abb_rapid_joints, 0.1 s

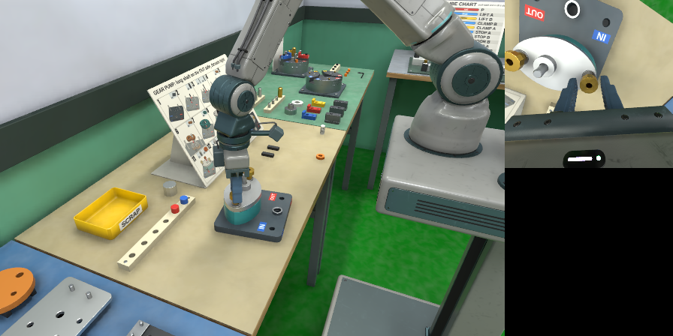R joints -9 46 33 109 -40 37 -145, 463 273 103, 0 0 -100, -53 85 0, 34. Torso joints 615. Base. Camera 177 831 550, 34 -78 -52, -92 -40 0
MoveAbsJ [-8.8,45.9,33.1,108.8,-40.0,37.3,-144.9], vmax, fine, tool0;
g_MoveTo 34.4;
Set_torso [615.0];
Set_base [0.0,0.0,0.0];

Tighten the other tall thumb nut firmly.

MoveAbsJ [-7.7,46.6,34.7,108.7,-41.7,38.1,-150.5], vmax, fine, tool0;
